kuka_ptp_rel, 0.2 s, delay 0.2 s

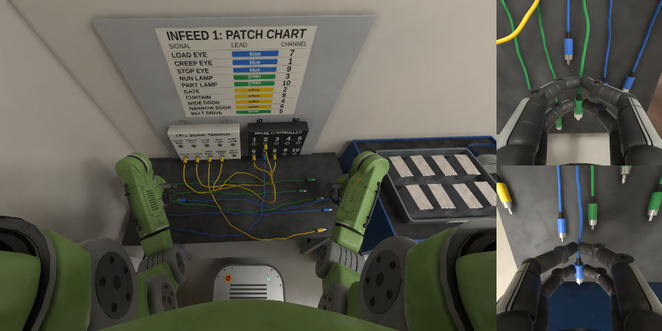R joints 28 -15 44 77 130 135 98, 412 -374 58, 0 0 -100, 100 7 0, 0, tips 18 -8 144, 18 5 144, -18 11 144, -18 -12 144. L joints 25 -8 25 94 122 145 97, 405 349 60, 0 1 -100, -100 1 0, 0, tips 19 7 144, 18 -5 143, -18 -11 144, -18 11 144. Torso joints 824. Base. Head 0 57. Camera 101 0 797, 54 0 -84, 0 -100 0

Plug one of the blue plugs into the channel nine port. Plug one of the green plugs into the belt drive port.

R: PTP_REL {A1 -4.65, A2 0.99, A3 1.82, A4 -2.17, A5 -0.97, A6 1.63, A7 -6.37}
L: PTP_REL {A1 -7.03, A2 0.40, A3 3.19, A4 -2.28, A5 -2.74, A6 3.16, A7 -5.36}
